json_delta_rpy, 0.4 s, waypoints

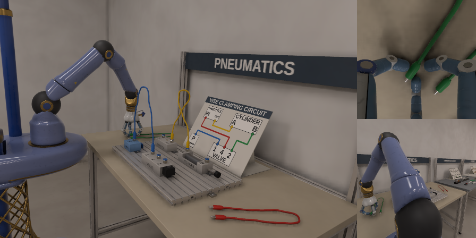R 509 130 2, 2 0 -100, -21 -98 0, 28, tips 0 -22 133, 19 11 132, -19 11 132. Base. Camera -78 -1221 461, 54 81 -23, 84 -55 6

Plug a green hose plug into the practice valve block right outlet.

{"arm": {"position": {"x": 0.1, "y": 0.1, "z": -3.7}, "rotation": {"roll": 0.0, "pitch": -0.1, "yaw": 0.0}, "grip": 0.14, "thumb": {"thumb_x": 0.0, "thumb_y": 4.1, "thumb_z": -0.1}, "index": {"index_x": -4.0, "index_y": -2.0, "index_z": 0.0}, "middle": {"middle_x": 4.2, "middle_y": -2.1, "middle_z": -0.4}}}
